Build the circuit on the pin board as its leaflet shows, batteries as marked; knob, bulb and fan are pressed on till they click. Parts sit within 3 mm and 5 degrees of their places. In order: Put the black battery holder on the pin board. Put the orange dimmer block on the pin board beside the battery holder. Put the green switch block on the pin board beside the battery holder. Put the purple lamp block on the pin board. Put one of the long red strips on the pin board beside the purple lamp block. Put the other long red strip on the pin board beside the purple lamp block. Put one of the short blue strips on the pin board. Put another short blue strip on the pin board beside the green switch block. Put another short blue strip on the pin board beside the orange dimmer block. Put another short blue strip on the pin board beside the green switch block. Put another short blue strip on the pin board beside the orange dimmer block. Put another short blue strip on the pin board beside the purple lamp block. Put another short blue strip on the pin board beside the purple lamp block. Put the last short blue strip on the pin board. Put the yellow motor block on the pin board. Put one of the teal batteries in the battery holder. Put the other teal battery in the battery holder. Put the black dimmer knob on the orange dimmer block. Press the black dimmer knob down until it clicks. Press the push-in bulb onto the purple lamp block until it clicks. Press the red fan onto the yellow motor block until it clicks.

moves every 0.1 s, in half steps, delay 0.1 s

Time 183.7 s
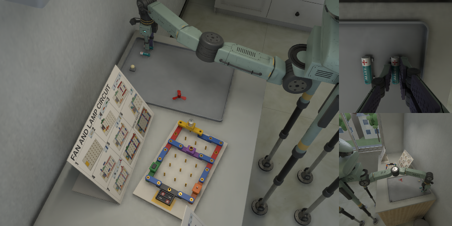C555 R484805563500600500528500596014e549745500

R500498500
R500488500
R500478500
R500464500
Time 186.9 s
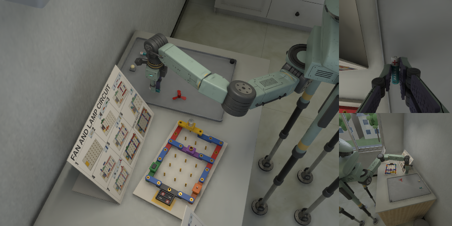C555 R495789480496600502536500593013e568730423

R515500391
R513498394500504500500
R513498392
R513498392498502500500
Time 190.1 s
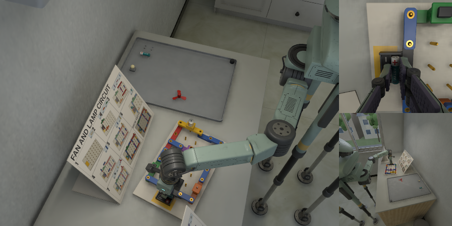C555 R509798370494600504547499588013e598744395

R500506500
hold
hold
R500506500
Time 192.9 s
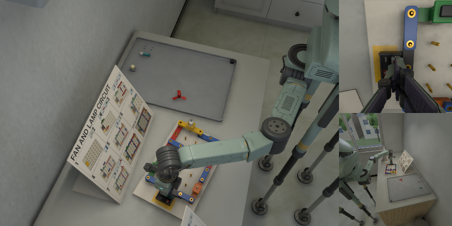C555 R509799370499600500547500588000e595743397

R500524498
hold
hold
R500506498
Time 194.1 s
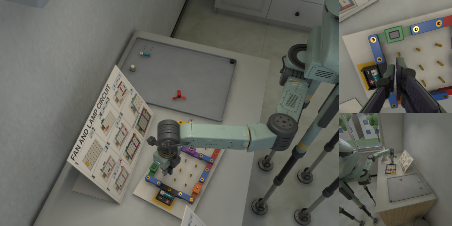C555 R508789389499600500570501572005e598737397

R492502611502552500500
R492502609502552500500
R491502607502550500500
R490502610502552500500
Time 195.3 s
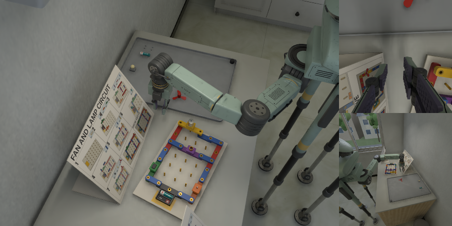C555 R501790460500600500593500464028e577737410

R483502607500550500500
R481502606500550500500
R481502606500550502500
R480502604500550502500
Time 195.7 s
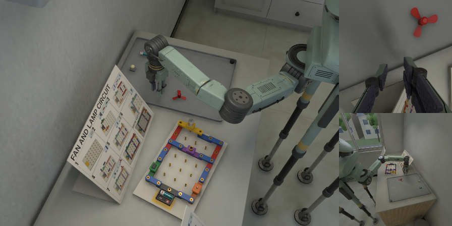C555 R497790484501600500573499432028e565738423

R479500606502550500500
R479500606502550500500
R476502605500550502500
R476502603500550502500
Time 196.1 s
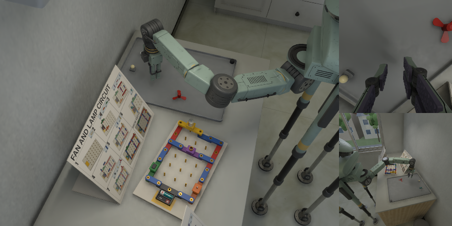C555 R492790507501600500542500409028e555739440

R476500605500550502500
R474500605500550502500
R474502603500550502500
R472504604500550502500
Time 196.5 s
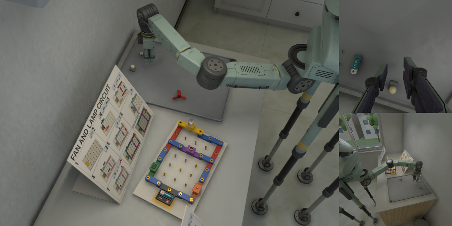C555 R487790530501600500505500400028e548741461

R471506600500548502500
R477518582500536502500
R483530556500520502500
R490522525
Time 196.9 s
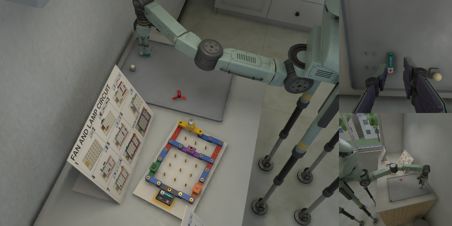C555 R482793549501600499475500403028e547743486

R496508507500502502500
hold
hold
R500524500
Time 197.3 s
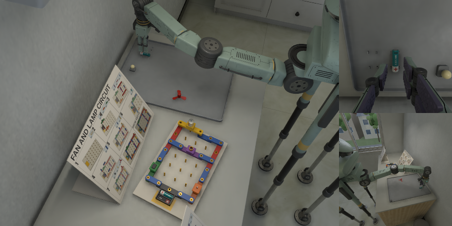C555 R481795551500600500473500404028e547745491

R502546500
R501548498
R502532500502502500500
R500516500
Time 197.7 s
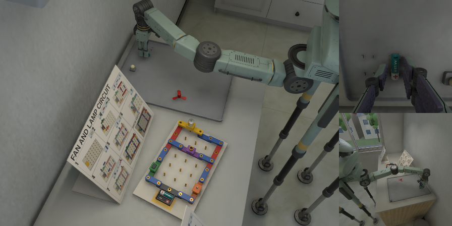C555 R481803551500600500473500404028e546748489

R500506500500500500500
hold
R500498500500500500480
hold
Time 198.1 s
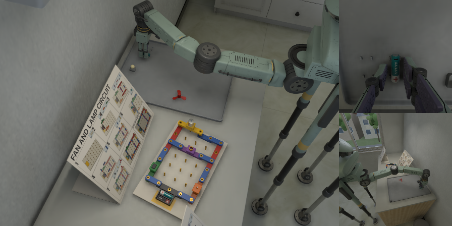C555 R481805551500600500472500404028e546749488

hold
hold
hold
hold
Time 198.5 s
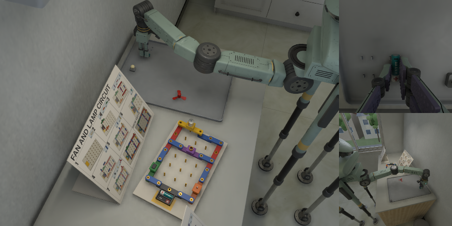C555 R481804551500600500472500404013e546749488

hold
hold
hold
R500490500
R500478500
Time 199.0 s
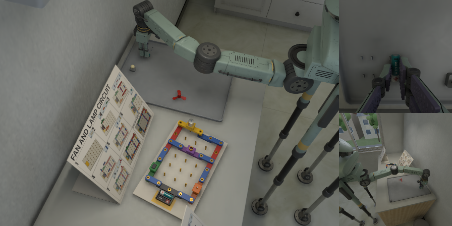C555 R481804551500600500472500404013e546749488

R500464500
R500458500
R500470500
hold
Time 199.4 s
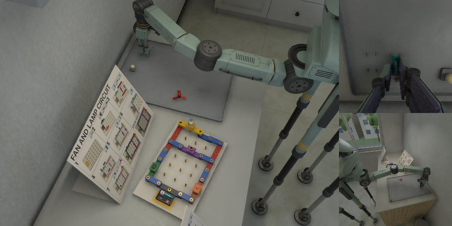C555 R481798551500600500472500404013e546746489

R500500502
hold
hold
hold
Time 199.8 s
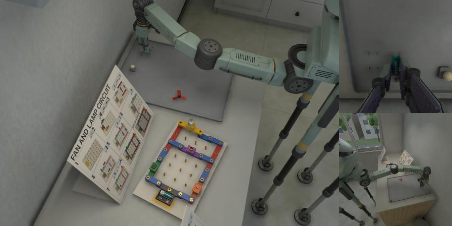C555 R481797551500600500472500404013e547745489

R502476485
R508456465500496500500
R515460435498478500500
R521482410496458499500
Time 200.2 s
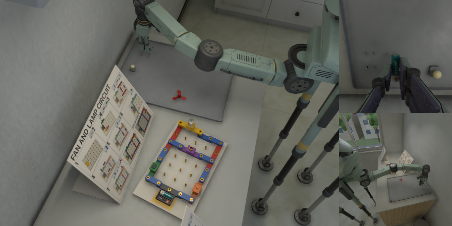C555 R482791546499600500475500403013e546742485

R524492395496448499500
R525496393496446499500
R526498395496446499500
R524500395496446499500
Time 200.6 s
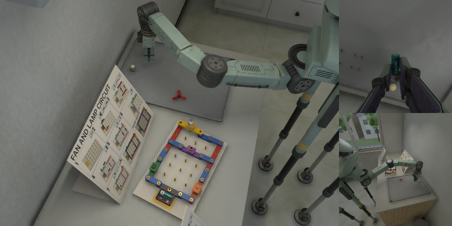C555 R487789524499600497512497401013e548739462

R525500391496444499500
R524498395495444497500
R524498397495446497500
R524500397495446497500
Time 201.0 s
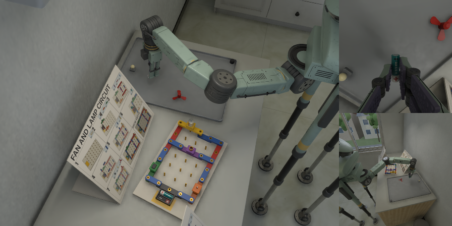C555 R493789501502600494551494414013e554737443

R526500395495446495500
R526498395495446495500
R526498395495446497500
R524498397497446497500
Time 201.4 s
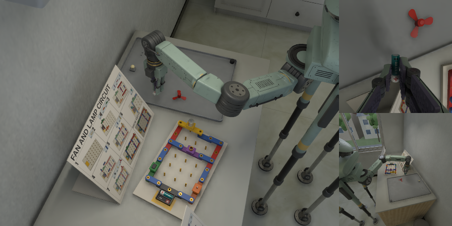C555 R498788479506599492581490442013e562735428

R524500395497446495500
R524500395497446495500
R526498395497446495500
R526496395497446495500
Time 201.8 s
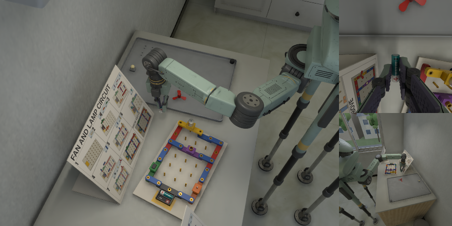C555 R504788456513599494597486479013e572734416

R524498397499446494500
R524498397499446494500
R526498395499446494500
R526498395499446496500
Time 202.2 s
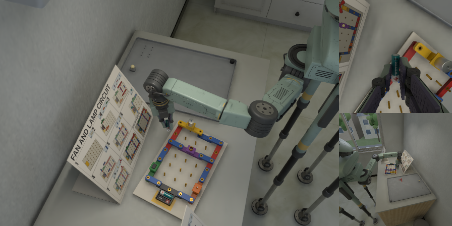C555 R509788433518598499596482520013e583734407

R525500399499448496500
R523500400499448494500
R520498413501454496500
R517498428501464498500
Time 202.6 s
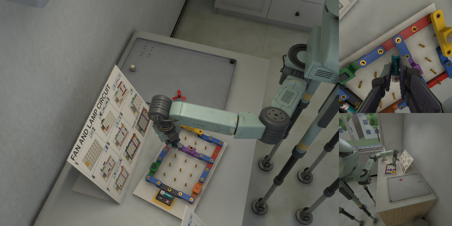C555 R514788412520598507581479555013e591734401

R512500456500478498500
hold
hold
hold
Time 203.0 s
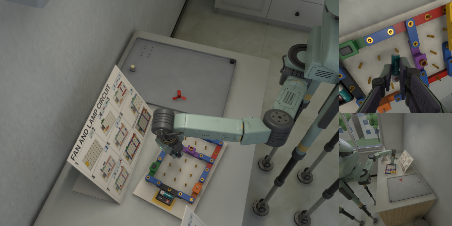C555 R517788404520597510572478566013e594735399

hold
B500505500
B500514500
B500524500
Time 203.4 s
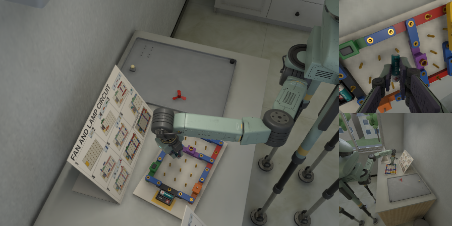C555 R516787403520597510572478565013e594735399

B500531500
B500533500
B500530500
B500525500
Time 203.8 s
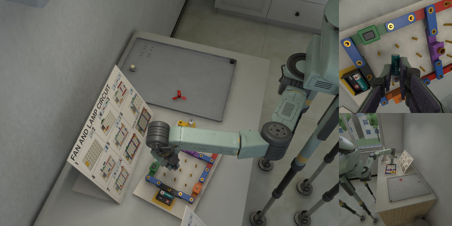C555 R513788390520597510572478565013e591735387

B500516500
hold
hold
hold
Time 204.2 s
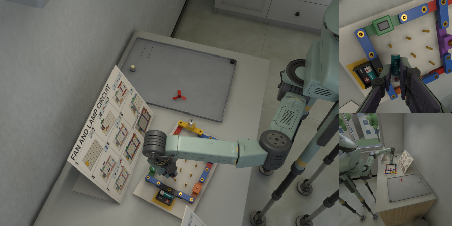C555 R511788384520597510572478565013e589735379

hold
R500500498
hold
hold
R499500494500498500500
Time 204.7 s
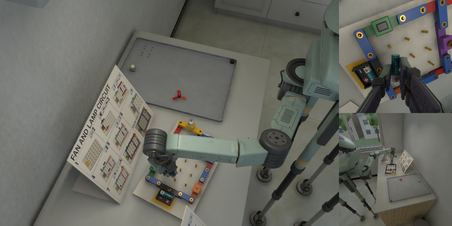C555 R511787385520597510572478565013e589735380

R493500471501484498500
R486500442501468498500
R480504418501456498500
R479510413501454498500
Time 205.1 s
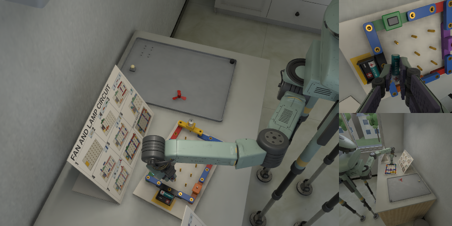C555 R509787379520597513564477573013e587736381

R484532436500470498500
R492550467498486500500
R497540486
hold
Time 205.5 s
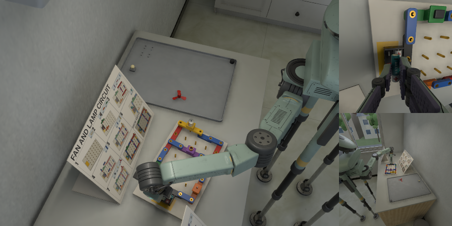C555 R506794365518597519545475586013e580741383

hold
hold
R502506501
R502512501500502498500
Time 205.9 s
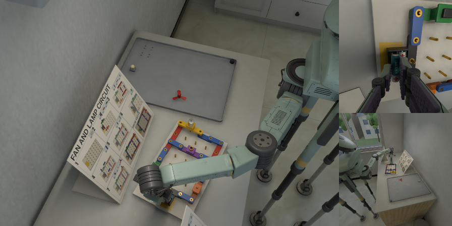C555 R506795364517597519545476586013e581742383

R502516500
R500514500
R500508500
hold
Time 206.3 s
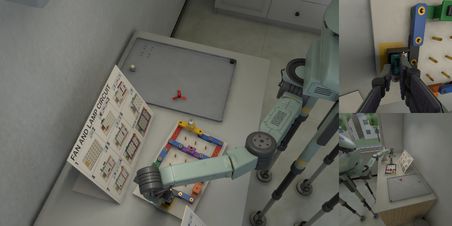C555 R507798365518597518545475586013e581743382

R498500500
R497500503
R497504503
R498506500
